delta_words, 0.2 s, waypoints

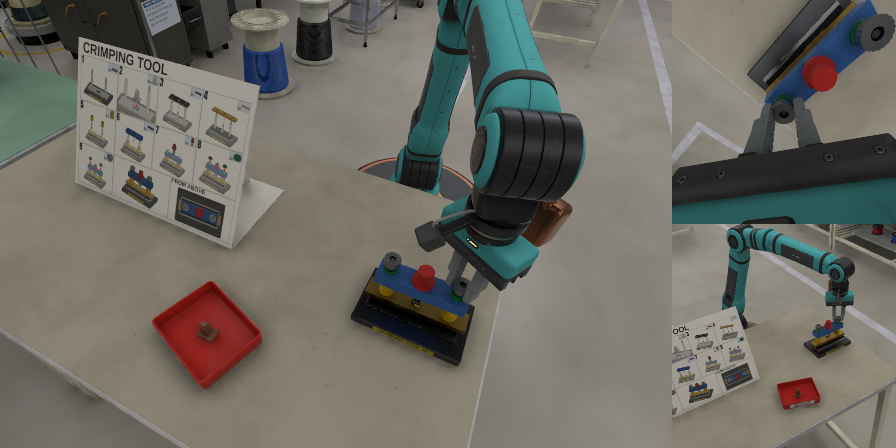R 190 440 302, 0 100 0, -53 0 85, 23. Base. Camera 564, 2 73 69, 100 -3 0

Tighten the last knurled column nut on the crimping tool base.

R right 1 cw 35 close 23 B500500500
